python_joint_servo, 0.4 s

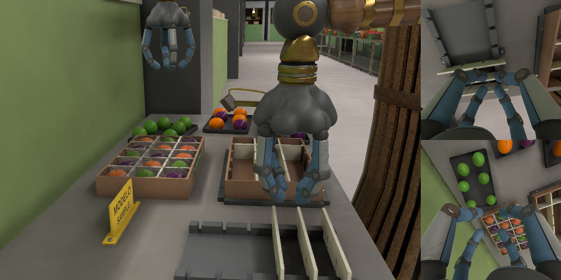R joints 48 78 -111 97 75 -71 -36, 666 -247 1080, 0 0 -100, 0 100 0, 56, tips 0 -38 179, 38 0 179, 0 38 179, -38 0 179. L joints 77 42 -97 90 42 -85 122, 587 415 927, -1 0 -100, 23 -97 0, 29, tips 0 24 179, 24 0 179, 0 -24 178, -24 0 179. Torso joints 638. Camera 891 965 1195, -27 -92 -28, -96 28 0
right.servo_j([0.834, 1.364, -1.939, 1.693, 1.306, -1.238, -0.627])
right.gripper.move(0.056)
right.move_thumb(0.000, -0.038, 0.179)
right.move_index(0.038, 0.000, 0.179)
right.move_middle(0.000, 0.038, 0.179)
right.move_ring(-0.038, 0.000, 0.179)
left.servo_j([1.338, 0.727, -1.690, 1.564, 0.728, -1.490, 2.125])
left.gripper.move(0.029)
left.move_thumb(0.000, 0.024, 0.179)
left.move_index(0.024, 0.000, 0.179)
left.move_middle(0.000, -0.024, 0.178)
left.move_ring(-0.024, 0.000, 0.179)
torso.move(0.638)

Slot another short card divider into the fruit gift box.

right.servo_j([0.834, 1.365, -1.939, 1.694, 1.306, -1.238, -0.627])
right.move_thumb(0.000, -0.037, 0.179)
left.servo_j([1.321, 0.737, -1.607, 1.474, 0.735, -1.469, 2.184])
left.gripper.move(0.030)
left.move_thumb(0.000, 0.025, 0.179)
